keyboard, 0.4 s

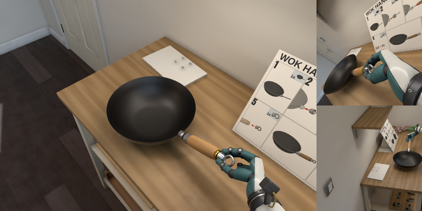R 156 607 363, -68 35 64, 70 4 72, 16, tips 15 30 124, 24 61 125, 6 62 125, -10 42 56, -22 42 51. Base. Camera 732, -2 74 68, 100 3 0

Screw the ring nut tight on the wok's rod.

> k27 e15 j30 x15
